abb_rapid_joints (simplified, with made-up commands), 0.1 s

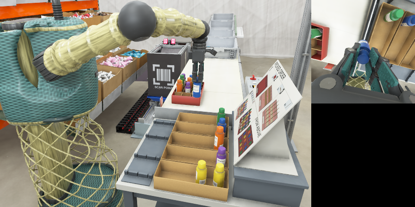R joints 118 35 66 103 -69 -79 76, 729 -100 243, 0 0 -100, -27 -96 0, 24. Torso joints 569. Base. Camera 522 -1269 631, -1 91 -41, 100 0 -2
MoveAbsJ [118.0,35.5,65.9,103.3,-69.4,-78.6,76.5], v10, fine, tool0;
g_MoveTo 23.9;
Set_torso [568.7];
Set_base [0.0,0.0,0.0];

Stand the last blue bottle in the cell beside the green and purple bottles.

MoveAbsJ [117.7,30.8,67.2,102.1,-68.2,-77.9,79.8], v300, fine, tool0;
g_MoveTo 0.0;
Set_base [0.0,0.1,0.0];
